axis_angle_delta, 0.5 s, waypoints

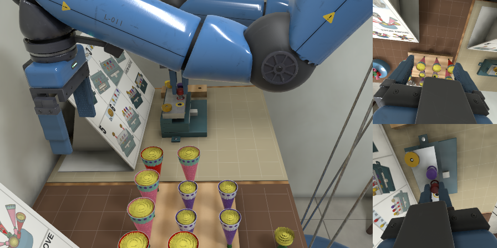R 493 -235 889, 0 0 -100, -100 -8 0, 20. L 596 187 1039, 0 0 -100, 0 -100 0, 94. Base. Camera 343 629 1343, 13 -83 -55, -99 -12 -5

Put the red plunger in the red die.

right position: 0.0 0.1 -0.1; rotation: -0.45 -0.87 -0.22 0.1; gripper: 3.4
left position: 0.0 0.0 0.0
base: 0.0 0.0 0.0
